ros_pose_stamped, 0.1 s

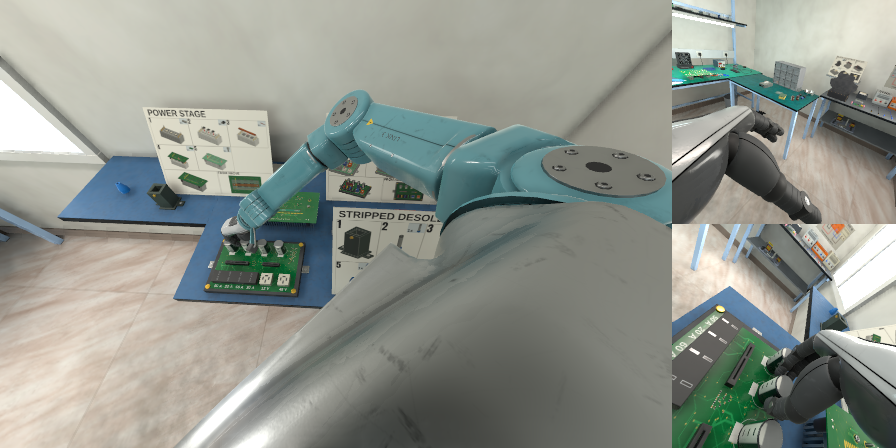R 525 -78 844, 1 -2 -100, 84 55 0, 29, tips 14 24 124, 21 68 125, 4 69 125. L 421 297 1185, 76 11 -64, 15 -99 0, 96, tips 15 12 123, 21 -106 124, 4 -106 125. Base. Head -44 56. Camera 90 -49 1448, 40 -38 -83, -69 -72 0
right_pose: {position: {x: 0.5252, y: -0.0779, z: 0.8437}, orientation: {x: 0.475, y: 0.880, z: -0.006, w: 0.008}}
right_gripper: {position: 0.0294}
right_thumb: {thumb_x: 0.0143, thumb_y: 0.0239, thumb_z: 0.1243}
right_index: {index_x: 0.0213, index_y: 0.0678, index_z: 0.1250}
right_middle: {middle_x: 0.0042, middle_y: 0.0689, middle_z: 0.1253}
left_pose: {position: {x: 0.4206, y: 0.2968, z: 1.1847}, orientation: {x: -0.904, y: -0.066, z: -0.421, w: 0.030}}
left_gripper: {position: 0.0960}
left_thumb: {thumb_x: 0.0152, thumb_y: 0.0120, thumb_z: 0.1231}
left_index: {index_x: 0.0212, index_y: -0.1056, index_z: 0.1242}
left_middle: {middle_x: 0.0041, middle_y: -0.1062, middle_z: 0.1253}
base: {forward: 0.0000, left: 0.0000, turn_left: 0.000}
head: {pan: -0.762, tilt: 0.979}

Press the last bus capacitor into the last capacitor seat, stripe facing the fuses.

right_pose: {position: {x: 0.5258, y: -0.0785, z: 0.8487}, orientation: {x: 0.467, y: 0.884, z: -0.004, w: 0.004}}
right_gripper: {position: 0.0293}
right_thumb: {thumb_x: 0.0147, thumb_y: 0.0241, thumb_z: 0.1243}
right_index: {index_x: 0.0213, index_y: 0.0683, index_z: 0.1250}
right_middle: {middle_x: 0.0042, middle_y: 0.0694, middle_z: 0.1253}
base: {forward: -0.0001, left: 0.0000, turn_left: 0.000}
